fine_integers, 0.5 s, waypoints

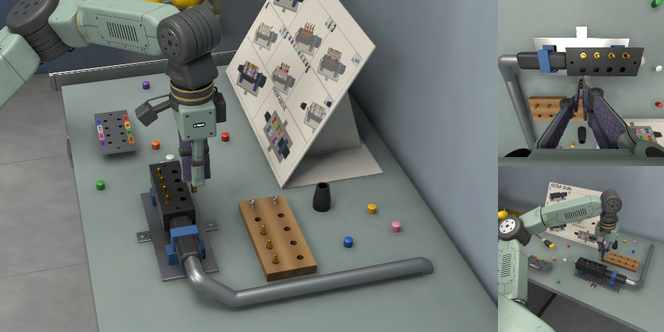R 692 -71 115, 1 0 -100, -2 100 0, 5. Camera 521 -1103 905, 19 78 -60, 97 -24 0
69189,-7117,11511,-273,31299,71,450

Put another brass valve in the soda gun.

67471,-6849,10789,-266,31408,67,3
